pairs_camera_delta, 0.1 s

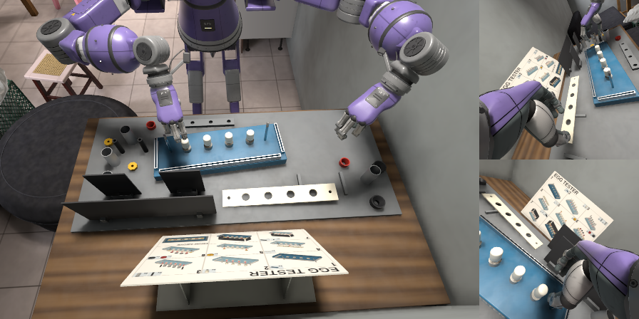R -176 -89 776, -1 50 87, 27 84 -48, 43, tips 14 18 124, 24 76 125, 6 76 125, -10 40 66. L 288 -82 697, -1 50 87, 82 -49 29, 34, tips 15 -22 125, 23 -72 126, 6 -71 125, -10 -40 66. Base. Camera 797, 1 -49 -87

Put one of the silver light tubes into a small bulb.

R: position x=-31 y=-3 z=-13 rotation rx=+0.2 ry=-0.4 rz=+0.0 grip=+1 thumb thumb_x=+0 thumb_y=-1 thumb_z=+0 index index_x=+0 index_y=+0 index_z=+0 middle middle_x=+0 middle_y=+0 middle_z=+0 ring ring_x=+0 ring_y=+0 ring_z=+0 | L: position x=-1 y=+0 z=+0 grip=-1 thumb thumb_x=+0 thumb_y=+0 thumb_z=+0 index index_x=+0 index_y=+0 index_z=+0 middle middle_x=+0 middle_y=+1 middle_z=+0 ring ring_x=+0 ring_y=-1 ring_z=-1
